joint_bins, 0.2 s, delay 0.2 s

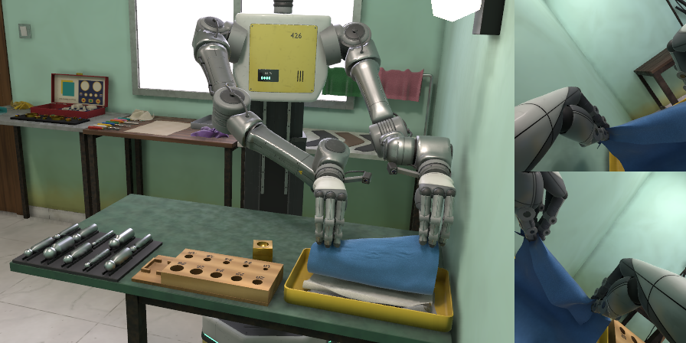R joints 64 2 -79 43 -5 -61 102, 842 68 889, 49 -9 -87, 85 -16 50, 0, tips 17 40 135, 24 53 135, 6 55 136, -11 52 131. L joints 42 16 -9 63 23 -35 0, 896 240 919, 48 -12 -87, -84 20 -50, 0, tips 17 -41 136, 25 -54 136, 7 -54 136, -11 -51 132. Torso joints 769. Base. Camera 1780 -116 1303, -96 3 -28, 2 100 2

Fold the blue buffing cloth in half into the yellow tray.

128 128 128 130 128 127 128 1 128 128 128 128 128 128 128 128 128 128 128 128 127 128 128 129 127 127 128 1 128 128 128 128 128 128 128 128 128 128 128 128 128 128 128 128
